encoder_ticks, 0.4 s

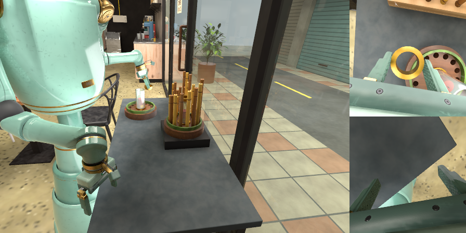R joints 3 3 -8 87 37 -106 42, 350 -216 57, 0 0 -100, 0 -100 0, 110. L joints -38 11 64 102 74 -86 -6, 62 611 162, 31 16 -94, 44 -90 -1, 59. Torso joints 496. Base. Camera 721 -545 567, -33 84 -44, 93 38 3
2081,2085,1954,3040,2471,837,2525,110,1615,2178,2772,3205,2894,1069,1984,59,496,0,0,2048

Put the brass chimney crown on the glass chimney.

2081,2086,1953,3037,2471,840,2524,110,1514,2098,2761,3445,2987,978,2002,49,497,0,0,2048
